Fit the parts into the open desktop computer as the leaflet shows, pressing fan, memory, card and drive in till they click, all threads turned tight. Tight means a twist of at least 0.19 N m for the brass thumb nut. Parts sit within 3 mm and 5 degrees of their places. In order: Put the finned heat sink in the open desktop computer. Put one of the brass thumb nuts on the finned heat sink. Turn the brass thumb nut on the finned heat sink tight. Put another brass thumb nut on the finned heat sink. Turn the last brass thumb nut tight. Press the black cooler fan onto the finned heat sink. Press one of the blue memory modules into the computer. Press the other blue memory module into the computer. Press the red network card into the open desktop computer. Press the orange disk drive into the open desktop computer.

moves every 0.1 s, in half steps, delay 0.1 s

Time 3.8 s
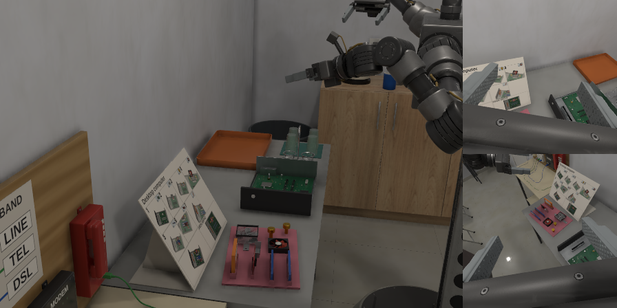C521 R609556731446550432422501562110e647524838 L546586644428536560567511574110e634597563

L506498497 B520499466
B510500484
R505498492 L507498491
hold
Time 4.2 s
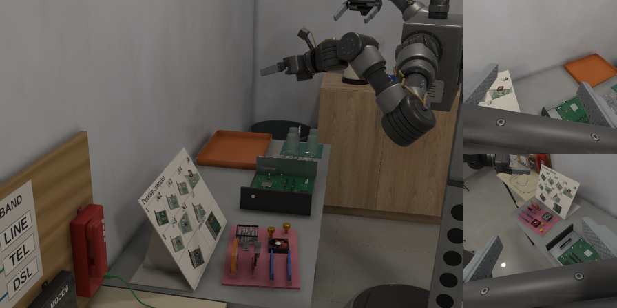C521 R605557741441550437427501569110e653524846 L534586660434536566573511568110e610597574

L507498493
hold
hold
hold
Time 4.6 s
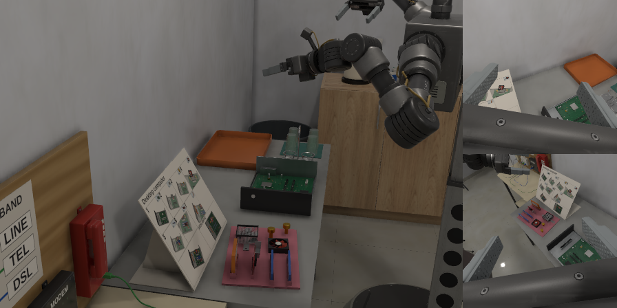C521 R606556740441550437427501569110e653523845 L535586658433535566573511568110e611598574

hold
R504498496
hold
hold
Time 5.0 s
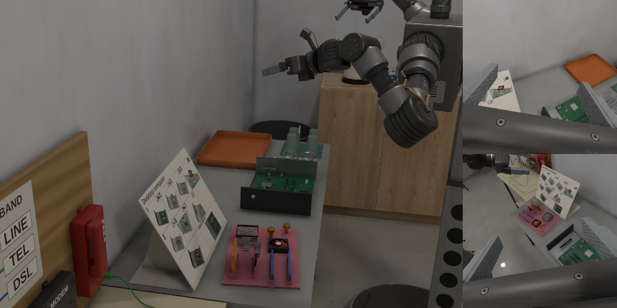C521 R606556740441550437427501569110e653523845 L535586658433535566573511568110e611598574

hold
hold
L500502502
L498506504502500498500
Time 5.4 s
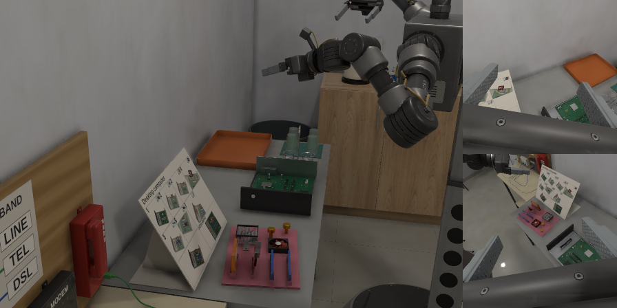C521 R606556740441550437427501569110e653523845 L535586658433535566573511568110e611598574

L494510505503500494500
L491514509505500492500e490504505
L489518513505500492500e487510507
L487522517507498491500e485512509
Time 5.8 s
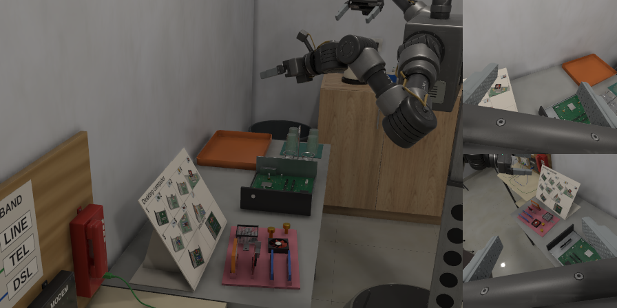C521 R606556740441550437427501569110e653523845 L534588660435536566573507568110e610598574

L486524519507498491500e485506509
L484530521507498489500e485508509
L484536523507498487500e483508511
L482540525507498485500e479510514
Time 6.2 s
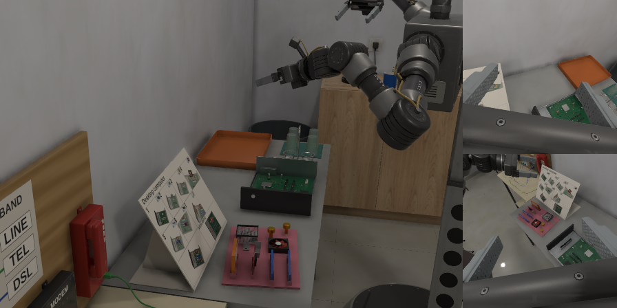C521 R606556740441550437428501569110e653523845 L531593664437538567572498569110e607600576

L482544527508498483500e477510514
L481548529508496483500e477508514
L481554531506496480500e475506514
L481556531506496480500e475506516
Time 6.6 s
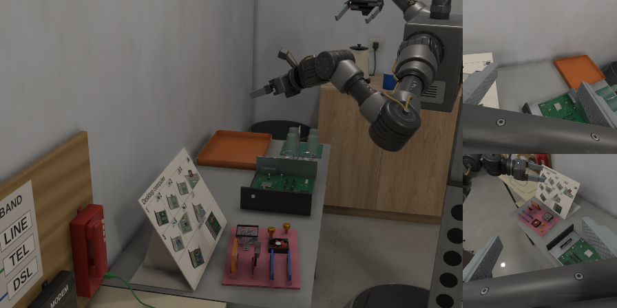C521 R606556740441550437427501569110e653523845 L527603669440542568570486570110e603601578

L481562531504494480500e475508516
L485568531504494480500e474510520
L485572529502492478500
L488576527500492478500
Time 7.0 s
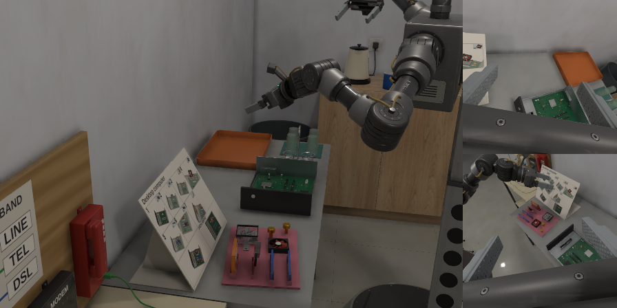C521 R606556740441550437428501569110e653523845 L523616675444548567565475572110e597603582

L490580523498492480500e475500516
L492582521496492480500e472498518
L495584516494490479500e473492516
L495586510494488479500e475494516
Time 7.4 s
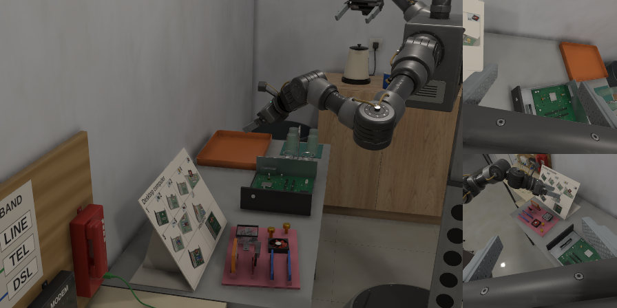C521 R606556740441550437428501569110e653523845 L521632680448557563556467576110e592603585

L498588502492488481500e477494516
L500588496489488483500e477492516
L503588490487488485500e479492514
L504588482485486485500e479492512
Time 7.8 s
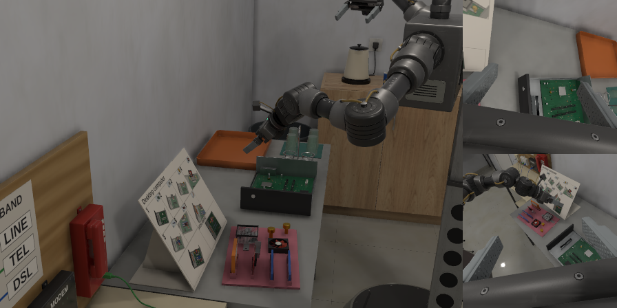C521 R606556740441550437428501569110e653523845 L520649680451568555545465582110e587602588

L504584476485486487500e479490514
L505580468483486488500e481488510
L505576462483486488500e483488511
L506574456483486490500e485490509
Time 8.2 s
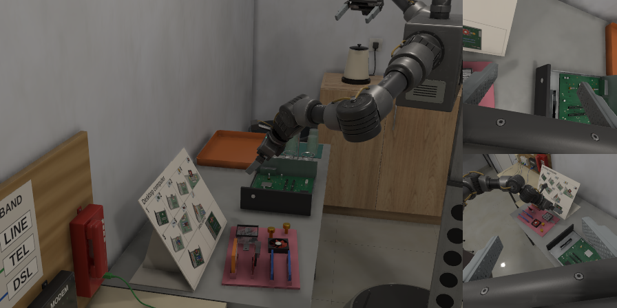C521 R606556740441550437427501569110e653523845 L521666675453577543533471590110e583600591

L506566454483486492500e487490507
L506564450483486492500e488488505
L506554448484488495500e490488505
L505550446484488497500e492490503
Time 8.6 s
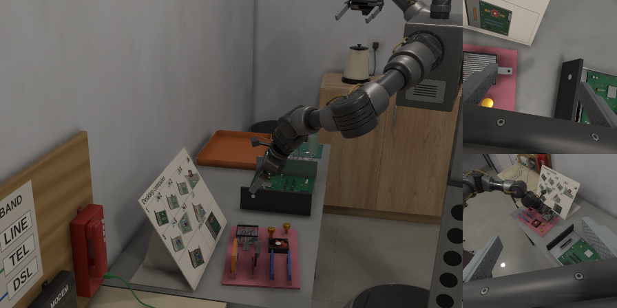C521 R606556740441550437427501569110e653523845 L522680666454584529523480595110e580598592

L505544444484488497500e492488503
L505538446484490499500e492488505
L504532448484492499500e494492503
L506528452486492499500e494492503
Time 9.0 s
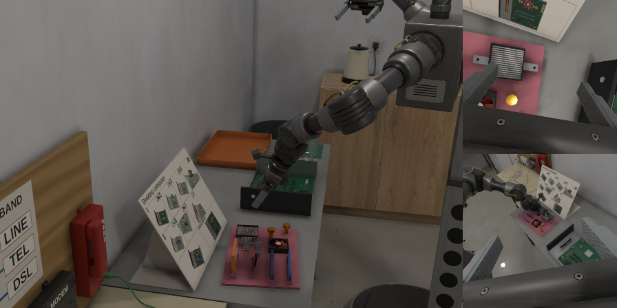C521 R606556740441550437427501569110e653523845 L523688655454587516516490598110e578596593

L504524456488492499500e496492500
L501518462490494499500e496492502
L503514468492494499500e498494500
L502510474494496499500e498494500
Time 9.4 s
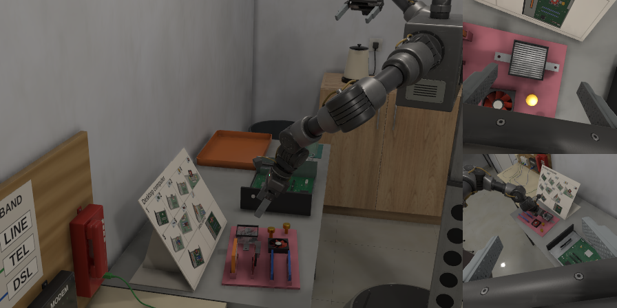C521 R606556740441550437427501569110e653523845 L524693647454589508511497599110e577595593

L502508482496496500500e498496500
L501504490
hold
hold
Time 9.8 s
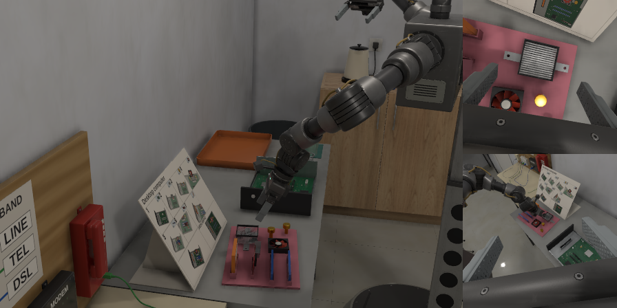C521 R606556740441550437427501569110e653523845 L524694643454589504509499600110e577594593

hold
L492518499498500502490
L484538501498500502480
L472562502
L464574503
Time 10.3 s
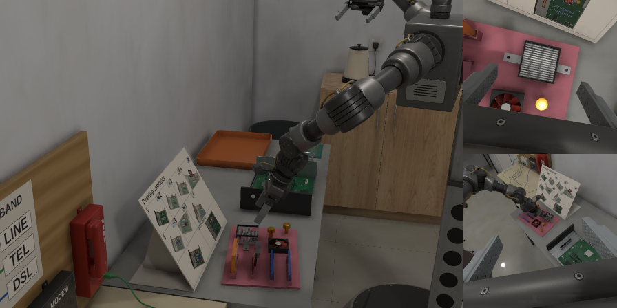C521 R606556740441550437427501569110e653523845 L522698643454588504509501600106e576596595

L464570503
L472556504
L482536502
L490522501
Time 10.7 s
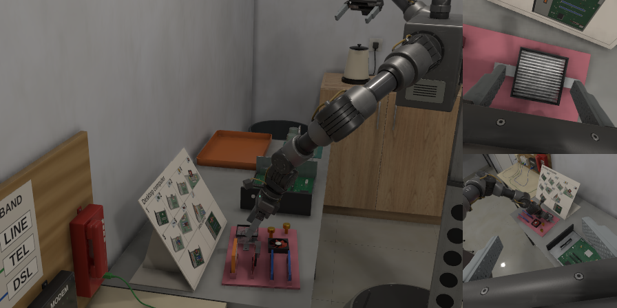C521 R605556740441550437428501569110e653523845 L515711644454589504509501600090e573605602

L494510499
L496506502
hold
hold
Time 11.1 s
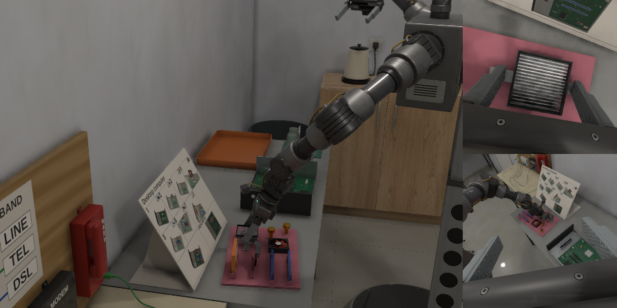C521 R606556740441550437427501569110e653523845 L514714644454588504509501600090e572607604

hold
L500500500500500500460
L500500500500500500460
L500500500500500500460
L500500500500500500460
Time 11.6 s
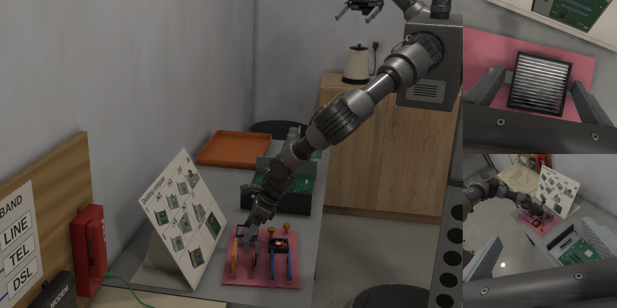C521 R606556740441550437427501569110e653523845 L514715644454588504509501600084e572607605

L500500500500500500460
L500500500500500500490
L500500500500500500490
L500500500500500500490
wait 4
L500482500
L502462502
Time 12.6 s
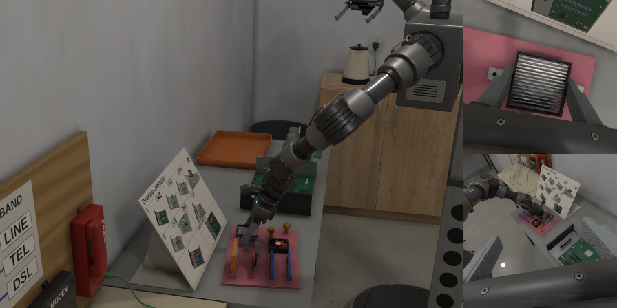C521 R606556740441550437427501569110e653523845 L514715644454588504509500600070e572607605

L501438510
L506426523500502500500
L509422541
L513428559500502500500e483472507
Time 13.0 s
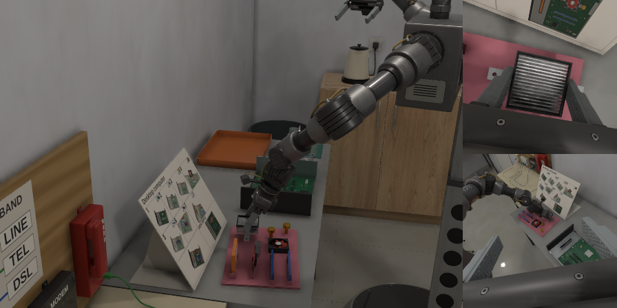C521 R606556740441550437427501569110e653523845 L514705646454589504509500600070e572602601

L517440580500504500500e474484526
L520450596
L523462606500504500500
L525472611500504500500
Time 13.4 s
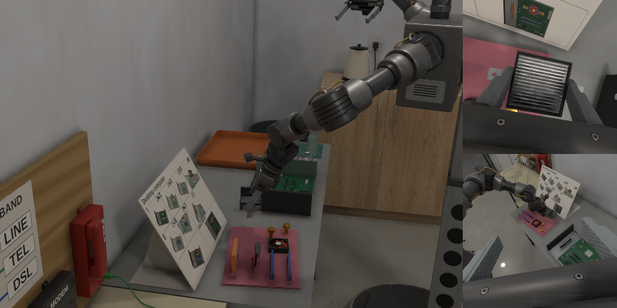C521 R606556740441550437427501569110e653523845 L517692660454588505511500599070e568598604

L526478613500504500500
L526484613500504500500
L526490615500504500500
L526494613500504500500e463516603
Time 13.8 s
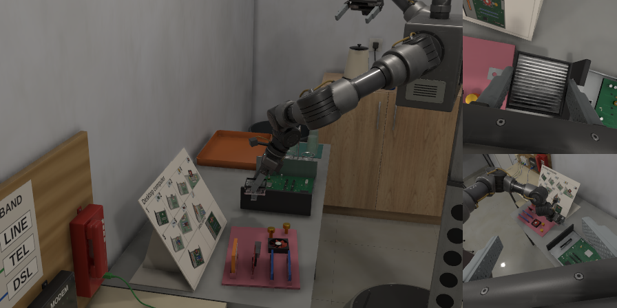C521 R606556740441550437427501569110e653523845 L522687682454588506514500599070e560602619

L526498613500504500500
L524500613500504500500
L526504613500504500500
L526504613500504502500
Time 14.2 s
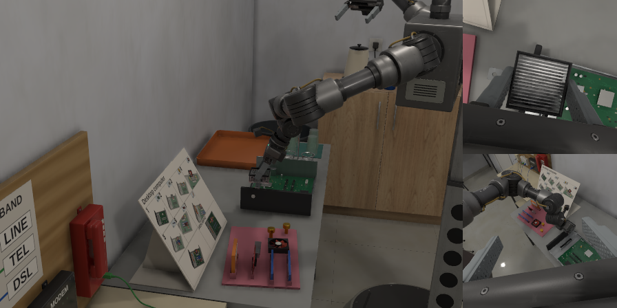C521 R606556740441550437428501569110e653523845 L527687705454588508517500599070e554606640

L527508611500504502500
L527512611500504500500
L527520609500504500500
L527528605500504500500
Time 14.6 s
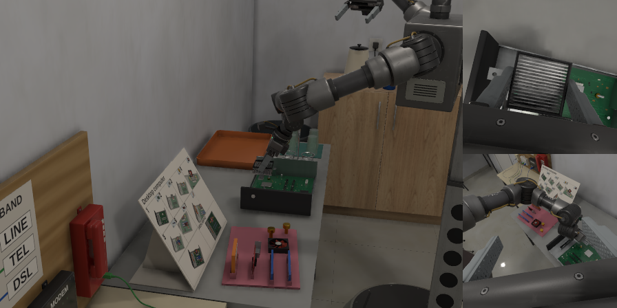C521 R606556740441550437427501569110e653523845 L531689727454588509519501598070e553610662

L524538590500504502500
L518546572
L512550543
L506546523
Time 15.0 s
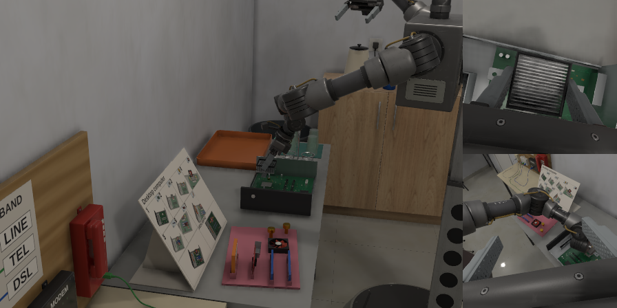C521 R606556740441550437428501569110e653523845 L536697746454588509521501598070e558615680

L501534506502502500500
L500522500
L500512496
L500508498
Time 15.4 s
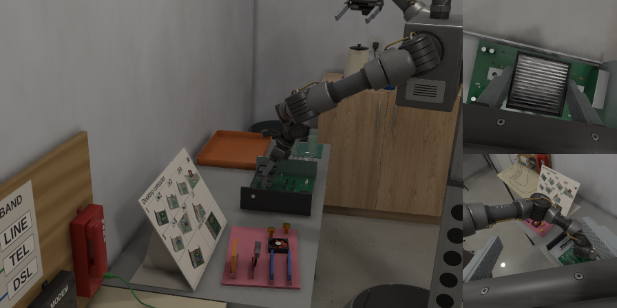C521 R606556740441550437427501569110e653523845 L536704749454588510522501598070e560618683

hold
hold
hold
L500498498
L500500498
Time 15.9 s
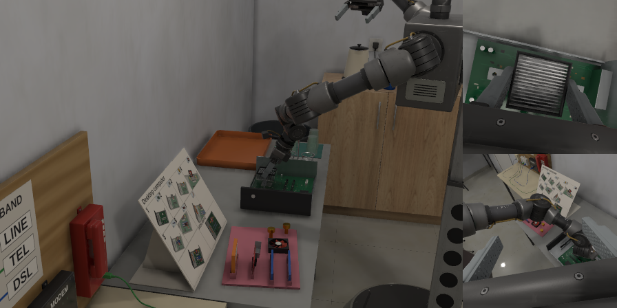C521 R606556740441550437427501569110e653523845 L536705749454588510522500598070e561619683

L502504496
L502506498
L500506498
L500506500
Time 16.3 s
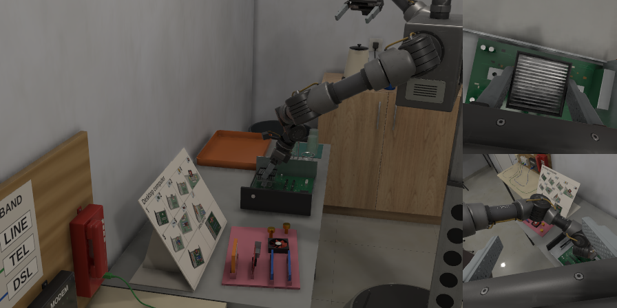C521 R606556740441550437427501569110e653523845 L537706748454588510522501598070e561619683

L500506500
L502508500
L500510500
L500512498
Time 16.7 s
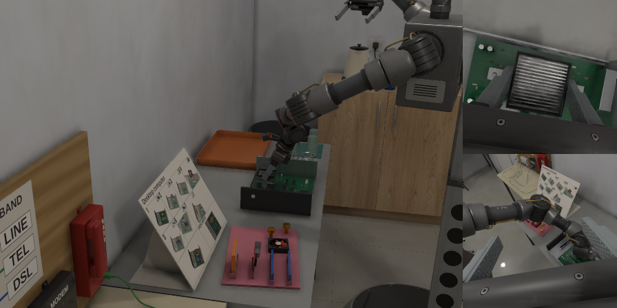C521 R606556740441550437427501569110e653523845 L536708748454588510522500598070e561620683

L500510500
L502510500
L502510500
L502510500
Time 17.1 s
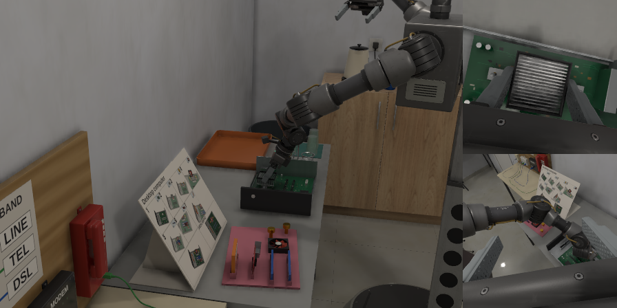C521 R606556740441550437427501569110e653523845 L536710748454588510522501598070e562621683

L500508500
hold
hold
hold
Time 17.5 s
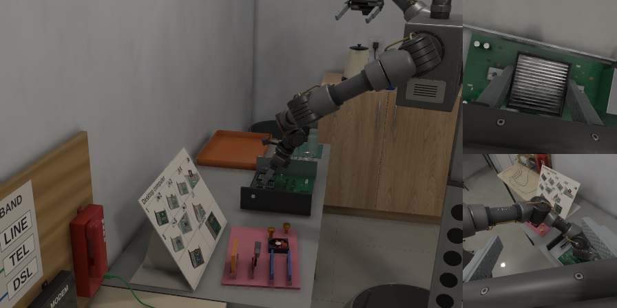C521 R606556740441550437427501569110e653523845 L536712748454588510522500598070e562621684

hold
L500500500
hold
hold
hold
L500498500
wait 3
L500500500500500500511
